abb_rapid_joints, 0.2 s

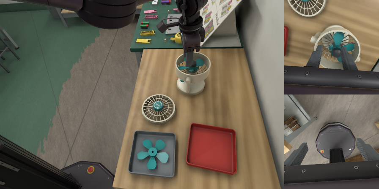R joints 1 -1 -39 94 1 -95 38, 375 22 935, 0 0 -100, 0 -100 0, 110. L joints 66 34 106 52 76 -15 -139, 284 688 973, 0 -1 -100, -62 78 0, 41. Torso joints 930. Base. Camera 518 230 1436, -46 41 -79, 78 61 -14
T_ROB_R: MoveAbsJ [1.2,-0.9,-39.2,93.9,0.8,-95.3,38.4], vmax, fine, tool0;
T_ROB_R: g_MoveTo 110.0;
T_ROB_L: MoveAbsJ [65.9,34.2,105.9,52.1,76.5,-14.5,-138.8], vmax, fine, tool0;
T_ROB_L: g_MoveTo 41.0;
Set_torso [929.7];
Set_base [0.0,0.0,0.0];

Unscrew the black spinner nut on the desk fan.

T_ROB_R: MoveAbsJ [1.1,-0.9,-39.0,93.8,0.8,-95.2,38.2], vmax, fine, tool0;
T_ROB_L: MoveAbsJ [63.1,40.5,105.7,39.5,75.5,-15.0,-148.8], vmax, fine, tool0;
Set_base [-0.1,-0.2,0.0];
